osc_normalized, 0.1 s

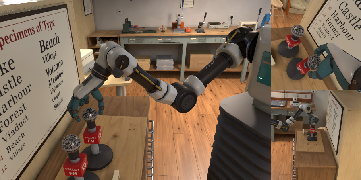R 639 -220 215, 0 -1 -100, 100 1 0, 64, tips 15 7 124, 24 86 125, 7 86 125, -10 40 66, -22 40 57. Base. Camera 717 385 597, -35 -82 -45, -92 40 -3

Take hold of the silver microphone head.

[-0.001, 0.005, 0.000, -0.003, 0.004, 0.335, -0.15, 0.000, 0.015, 0.000, 0.000, -0.016, 0.000, 0.000, -0.015, 0.000, 0.000, 0.000, 0.000, 0.000, 0.000, 0.000, 0.000, 0.000, 0.000]
